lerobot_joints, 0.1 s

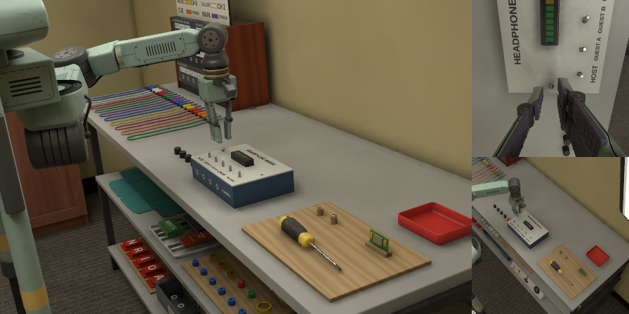R joints -73 101 79 109 76 97 55, 664 135 106, 0 0 -100, -100 5 0, 20. Torso joints 609. Base. Camera -8 -1182 576, 44 83 -34, 86 -50 -8
{"j1.pos": -73.0, "j2.pos": 100.8, "j3.pos": 79.0, "j4.pos": 109.0, "j5.pos": 76.0, "j6.pos": 96.8, "j7.pos": 55.0, "grip.pos": 17, "t1.pos": 609.2, "forward.pos": 0.0, "left.pos": 0.0, "turn_left.pos": 0.0}

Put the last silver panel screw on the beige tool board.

{"j1.pos": -72.9, "j2.pos": 100.6, "j3.pos": 79.2, "j4.pos": 109.1, "j5.pos": 76.2, "j6.pos": 96.7, "j7.pos": 54.9, "grip.pos": 17, "t1.pos": 609.2, "forward.pos": 0.0, "left.pos": 0.1, "turn_left.pos": 0.0}
